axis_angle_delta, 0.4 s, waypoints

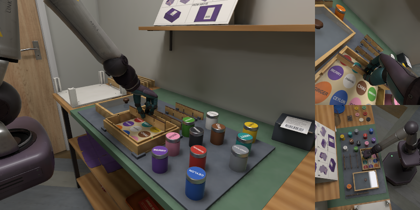R 494 20 80, -1 -4 -100, 100 2 -1, 2, tips 14 39 124, 21 55 125, 4 55 125, -10 40 66, -21 39 60. Base. Camera 93 -549 394, 59 72 -37, 77 -64 -1

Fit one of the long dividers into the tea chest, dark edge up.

position: 0.0 -0.1 -0.4; rotation: 0.98 0.17 -0.03 1.1; gripper: 0.0; thumb: 0.0 0.5 -0.2; index: 0.0 -0.3 -0.1; middle: 0.0 -0.3 -0.1; little: 0.0 0.0 0.0
base: 0.0 0.0 0.0
